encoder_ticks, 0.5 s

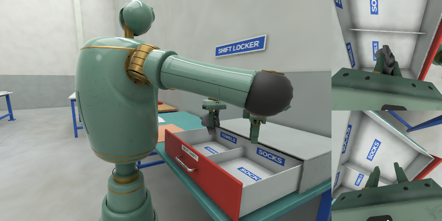R joints 67 63 -66 109 116 -114 -53, 431 -334 1037, 1 -1 -100, -72 -69 0, 40. L joints 81 -6 -83 72 112 -111 11, 440 -100 1033, -1 -5 -100, -98 19 0, 16. Torso joints 416. Base. Camera -118 -717 1265, 41 89 -21, 91 -42 1
2811,2765,1298,3285,3367,746,1443,40,2968,1985,1102,2864,3327,787,2177,16,416,0,0,2048

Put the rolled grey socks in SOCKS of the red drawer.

2812,2765,1298,3285,3367,746,1443,40,2968,1985,1102,2865,3327,786,2176,10,416,-7,-37,2048
